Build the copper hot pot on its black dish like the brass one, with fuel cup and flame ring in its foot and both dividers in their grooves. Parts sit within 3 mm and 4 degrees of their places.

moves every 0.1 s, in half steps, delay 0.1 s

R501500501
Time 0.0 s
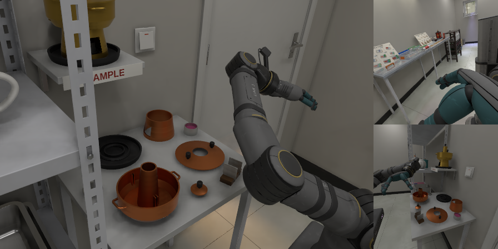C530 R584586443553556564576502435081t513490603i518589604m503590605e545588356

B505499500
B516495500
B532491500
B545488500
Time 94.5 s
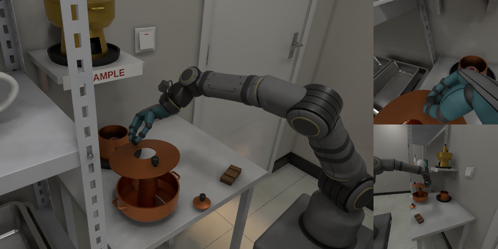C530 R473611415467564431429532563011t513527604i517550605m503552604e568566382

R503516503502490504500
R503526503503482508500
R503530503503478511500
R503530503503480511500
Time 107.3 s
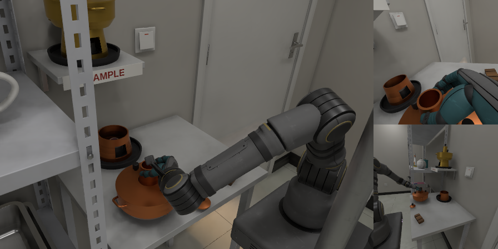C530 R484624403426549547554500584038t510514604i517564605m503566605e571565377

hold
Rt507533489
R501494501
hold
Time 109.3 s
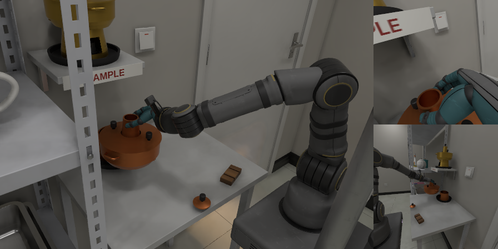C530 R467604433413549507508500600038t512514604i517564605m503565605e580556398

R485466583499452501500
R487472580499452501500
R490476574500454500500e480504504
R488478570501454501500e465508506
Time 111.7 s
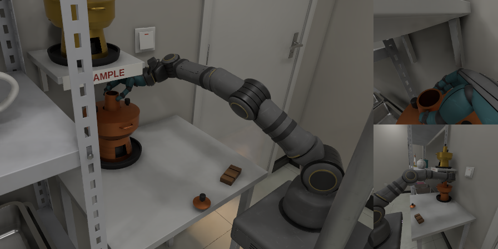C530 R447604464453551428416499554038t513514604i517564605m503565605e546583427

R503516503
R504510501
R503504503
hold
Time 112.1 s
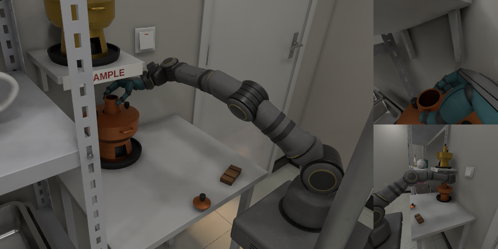C530 R447607464453552428416498554038t513514604i517564605m503565605e545584427

hold
R503496500
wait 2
R503498500t503526493i500483496m500491498
Rt501509498i500494499m500497499
Rt500499500i500501500m500501500
Rt500499500i500501500m500501500
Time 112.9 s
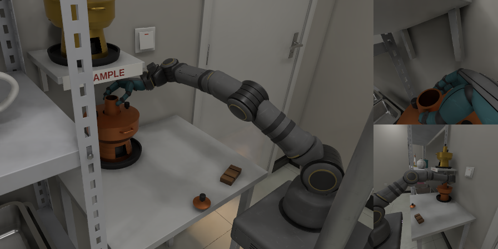C530 R447608464453552428416498554041t513513604i517565605m503566605e545584427

Rt500499500i500501500m500502500
Rt500498500i500502500m500502500
Rt501494500i500505500m500505500
Rt500490500i501512500m501510500
Rt500492500i501509500m501508500
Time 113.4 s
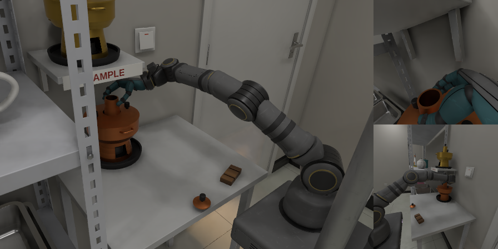C530 R447607464453552428416498554049t513508604i517570605m503571605e545583427

Rt500496500i501504500m500503500
Ri500499500
Rm500499500
Ri500499500
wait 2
R512492519t500506500i500495500m500495500
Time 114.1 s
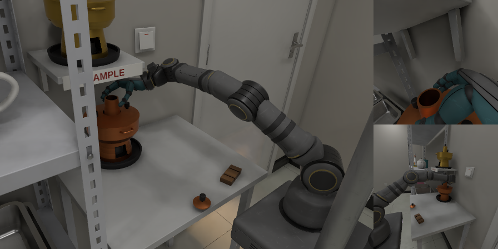C530 R447608464453552428416498554061t513502604i517576605m503576605e545584427

R526486537t500511500i500489500m500489500
R550478553500496500500t500512500i500488500m500488500
R568476553499490501500t500501500i500499500m500499500e517500532
R592482526499482501500t500509499i500495499m500497499
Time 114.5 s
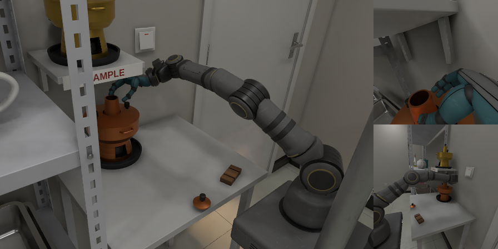C530 R454605471455552427415498552040t513513605i517565605m504565606e548583432

R609494493497478500500t499500500i500497500m500497500
R615506458499474499500t500504500i500495500m500495500
R614516439499472499500t501507499i500495500m500497500
R607528426499470499500t502521495i500487497m500494498e536446457
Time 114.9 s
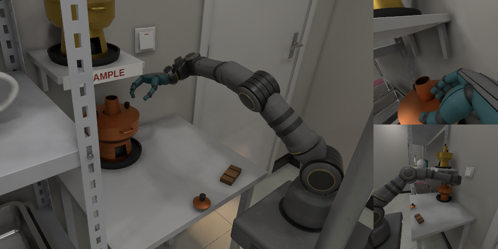C530 R472605467464551422409498541032t513517604i517561605m504562605e553574427

R601536421499470499500t500502500i500498500m500498500e533454460
R596542417499468499500t499494501i500504500m500501500e531462463
R593546414499468499500i500507501e531466469
R589550413499468499500e530472473
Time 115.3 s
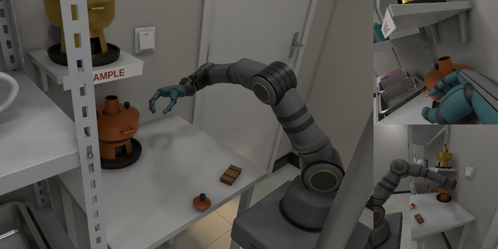C530 R490612453478550417403498525029t513519604i517560605m504561605e559567421

R586554410499468499500e527476476
R582558409499468499500
R579562409497468497500
R575566411497470497500
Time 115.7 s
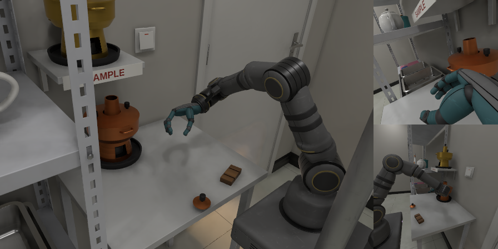C530 R504621437493550413400499507032t512517604i517561605m504562605e564563417

R572570411499470499500
R565572413499472499500
R557572419499476499500e489504488
R543566431500480497500e482508487
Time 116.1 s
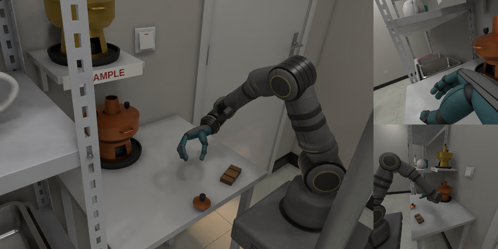C530 R516633422507548413400499492032t512517604i517561605m504562605e565562415

R530554446501486499500
R517534467500490500500
R508516485
hold
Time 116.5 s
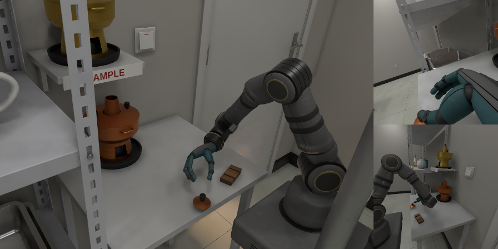C530 R520641415513548413401499485032t512517604i517561605m504562605e562563414

hold
hold
R501512490501500499500
R502526480
R505538470
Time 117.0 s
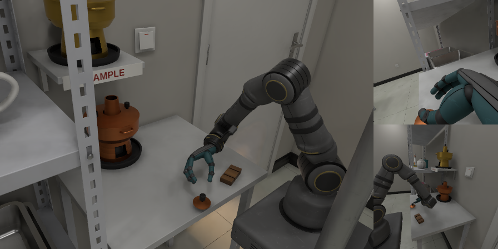C530 R520642414513549414401500485032t512517604i517561605m504562605e562563414

R505542467
R505538470
R504532477
R504520487
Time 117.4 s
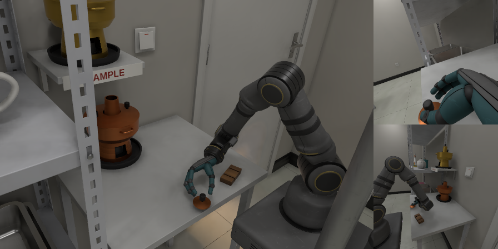C530 R521649408513549414401500485032t512517604i517561605m504562605e559565413

hold
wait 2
Rt500503500i500499500m500498500
Rt500505500i500497500m500496500
Rm500496500
